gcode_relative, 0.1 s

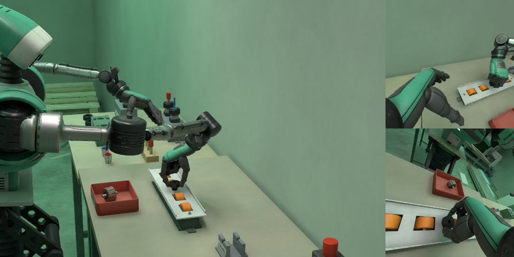R 502 -25 72, 0 -1 -100, -90 43 0, 15, tips 14 26 124, 16 68 125, 6 44 63, -10 42 56, -22 42 51. L 458 255 192, 0 -64 -77, -100 2 -2, 96, tips 15 12 123, 21 -105 124, 4 -106 126, -13 -107 122, -27 -101 104. Base. Camera 89 -1733 796, 25 92 -30, 96 -26 1

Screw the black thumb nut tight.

T1 G91 G1 X0.0 Y0.0 Z0.0 A0.1 B0.0 C-10.8 S0.4
T1 M100 (ring) -0.9 0.7 -0.7
